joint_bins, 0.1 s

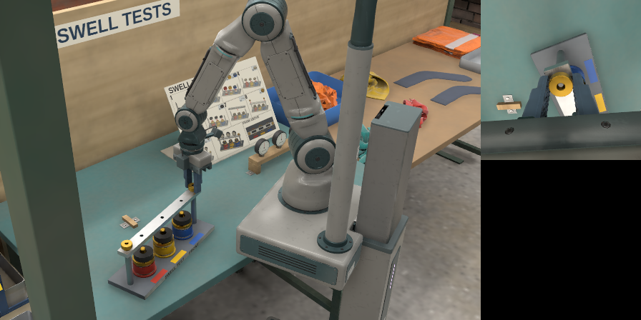R joints -35 16 -17 138 10 27 116, 367 107 987, 0 0 -100, -96 29 0, 27. Torso joints 602. Base. Camera -413 1325 1967, 39 -76 -53, -88 -47 2

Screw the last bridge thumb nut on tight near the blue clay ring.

119 129 118 128 135 129 163 39 128 128 128 128
